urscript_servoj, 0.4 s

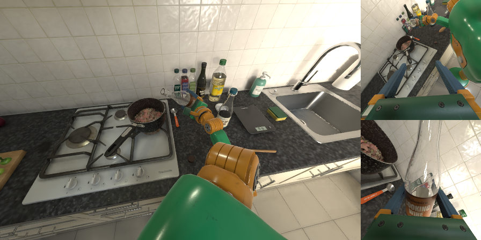R joints -22 14 50 123 37 -31 119, 360 -475 1100, 87 -48 -10, -21 -56 80, 65. L joints 101 56 -36 116 -49 90 -19, 261 67 1307, 16 -73 -67, -95 7 -31, 80. Torso joints 896. Camera 98 -67 1464, 39 -55 -74, -82 -58 0
servoj([-0.3906, 0.2519, 0.8713, 2.1438, 0.6407, -0.5488, 2.0847]) # right
rq_move(47) # right
servoj([1.7711, 0.9750, -0.6368, 2.0275, -0.8553, 1.5750, -0.3234]) # left
rq_move(0) # left
set_torso([0.896])

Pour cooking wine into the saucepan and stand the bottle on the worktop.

servoj([-0.8073, 0.2595, 0.9817, 2.1965, 1.2769, -0.3696, 2.0093]) # right
rq_move(79) # right
servoj([1.7684, 0.9778, -0.6364, 2.0295, -0.8566, 1.5740, -0.3252]) # left
